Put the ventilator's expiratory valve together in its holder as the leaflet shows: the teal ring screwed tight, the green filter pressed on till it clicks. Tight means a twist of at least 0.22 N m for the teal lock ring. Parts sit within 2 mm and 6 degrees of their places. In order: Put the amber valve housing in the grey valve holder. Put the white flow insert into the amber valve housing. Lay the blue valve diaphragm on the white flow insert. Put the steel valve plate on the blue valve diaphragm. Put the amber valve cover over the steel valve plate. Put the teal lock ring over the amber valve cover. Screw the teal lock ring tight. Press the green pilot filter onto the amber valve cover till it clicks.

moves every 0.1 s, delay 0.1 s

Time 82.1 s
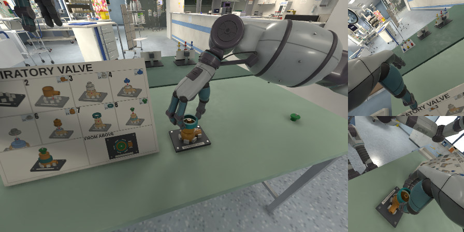C538 R511573334500600500414500449050t521522653i534592654m510593654e632541311 L413507357500600500525500403119t521514652i530370654m506370654e359527269

R500507500
R500505500
R500504500
R500504500
R500503500
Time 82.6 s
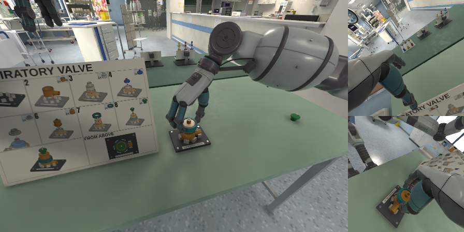C538 R511576334500600500414500449050t521522653i534592654m510593654e633543311 L413507357500600500525500403119t521514652i530370654m506370654e359527269

R500502500
Rt502518497m499491498
hold
hold
R500502500500485500500e489500509
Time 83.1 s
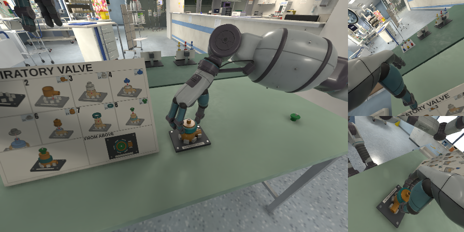C538 R511576334500600500414500449050t522522653i534592654m509593654e633543311 L413507357500600500525500403119t521514652i530370654m506370654e359527269

R500505500500469500500
R499507501500456499500
R498507501500449499500e454506532
R498505501499446499500e451502531
R499505500499448498500e453500527
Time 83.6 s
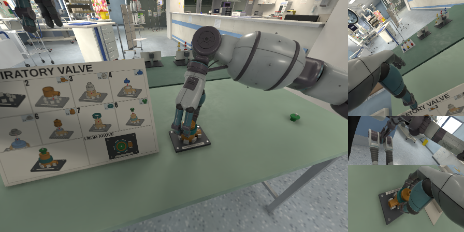C538 R511579334499600501464500407050t522522653i534592654m509593654e615545324 L413508357500600500525500403119t521514652i530370654m506370654e359527269

R499504500500458498500e465489519
R499504500500472498500e477478512
R499501500501495499500e496475502
R500502500501517499500
R501502500500537500500t496518497i499490499e530494484
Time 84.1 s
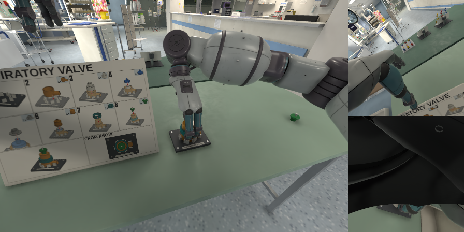C538 R511581335500600500508500400050t524522653i534593654m509592654e609538328 L413508357500600500525500403119t521514652i530370654m506370654e359527269

R501502500500550500500e543504476
R501502500500555501500
R501502500500556501500
R500502500501557501500e550497462
R500502500501556501500
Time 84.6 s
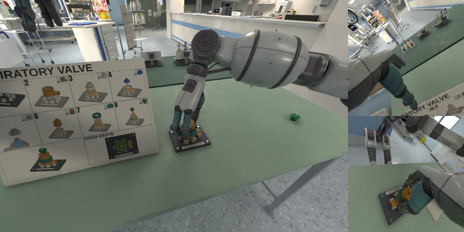C538 R510581334502600500427501432050t520522653i534592655m509592654e630539313 L413507357500600500525500403119t521514652i530370654m506370654e359527269

R500502500501551502500t502519497e538493465
R500502500501546502500
R500502500501543502500
R500502499501541501500
R500501499501540501500e510490487
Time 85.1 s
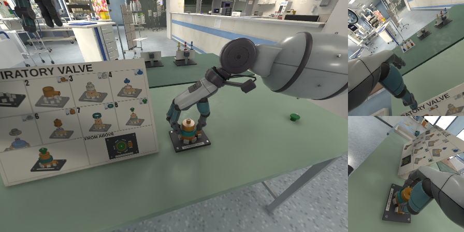C538 R510581334501600499401501512050t520522653i534592655m509592654e644536300 L413508357500600500525500403119t521514652i530370654m506370654e359527269

R500501499501539500500
R500501499501538500500e499490500
R500501500501539500500
R499501500501541500500
R499501499501543499500e476490525
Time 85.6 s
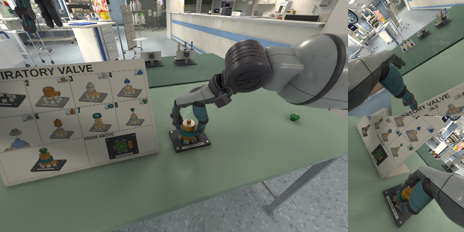C538 R510581334500600499432500573050t520522653i534592655m509593654e642532301 L413508357500600500525500403119t521514652i530370654m506370654e359527269

R499501499501545499500
R498501500501548499500t503519497i498491498e456486539
R498501500501550499500
R498501500500553498500e437486544
R498501500500554498500e435486540
